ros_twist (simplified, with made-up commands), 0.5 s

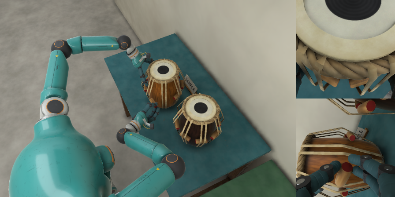R 492 167 925, 92 36 -17, -6 -30 -95, 14, tips 0 -16 146, 12 12 146, -12 18 147. L 569 348 966, 37 -40 -84, -75 -67 0, 126, tips 0 75 145, 12 -74 147, -12 -74 146. Base. Camera 204 -412 1919, 23 53 -81, 87 -49 -7

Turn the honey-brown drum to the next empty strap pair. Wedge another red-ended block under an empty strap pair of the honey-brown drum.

right_twist: {linear: {x: 0.049, y: 0.058, z: -0.002}, angular: {x: -0.03, y: 0.00, z: 0.25}}
right_gripper: {position: 0.000}
right_thumb: {thumb_x: 0.000, thumb_y: 0.009, thumb_z: -0.004}
right_index: {index_x: 0.000, index_y: -0.006, index_z: -0.003}
right_middle: {middle_x: 0.000, middle_y: -0.005, middle_z: -0.003}
left_twist: {linear: {x: 0.000, y: 0.000, z: 0.000}, angular: {x: 0.00, y: 0.00, z: 0.00}}
left_gripper: {position: 0.126}
left_thumb: {thumb_x: 0.000, thumb_y: 0.000, thumb_z: 0.000}
left_index: {index_x: 0.000, index_y: 0.000, index_z: 0.000}
left_middle: {middle_x: 0.000, middle_y: 0.000, middle_z: 0.000}
cmd_vel: {linear: {x: 0.000, y: 0.000}, angular: {z: 0.000}}
